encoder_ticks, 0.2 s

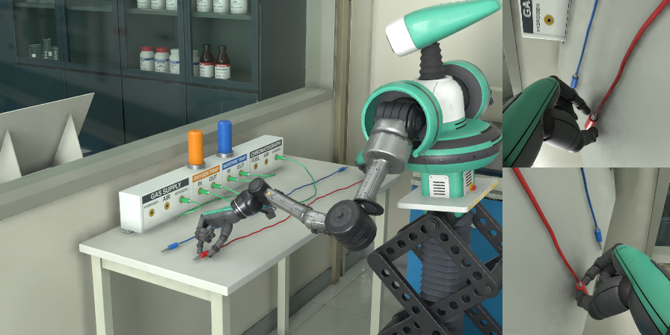R joints 11 81 -40 121 5 -73 54, 405 -459 793, -6 -65 -76, 100 -9 0, 1, tips 15 36 123, 16 59 124, 7 43 69, -10 40 61, -21 39 55. L joints 4 47 -12 111 -2 -67 13, 487 424 793, 5 63 -77, -100 8 -1, 10, tips 14 -30 124, 15 -66 125, 7 -43 74, -10 -41 66, -22 -39 59. Torso joints 245. Base. Camera -616 1866 1574, 53 -80 -29, -83 -55 0
2177,2966,1590,3421,2109,1220,2658,1,15,36,123,16,59,124,7,43,69,-10,40,61,-21,39,55,2090,2580,1914,3307,2023,1281,2201,10,14,-30,124,15,-66,125,7,-43,74,-10,-41,66,-22,-39,59,245,0,0,2048

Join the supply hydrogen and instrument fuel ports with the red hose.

2177,2966,1590,3420,2110,1220,2657,0,16,44,120,17,50,120,7,43,66,-10,41,59,-21,39,53,2091,2580,1913,3305,2024,1282,2201,3,15,-35,124,15,-61,125,7,-44,73,-10,-41,66,-21,-39,60,245,0,0,2048
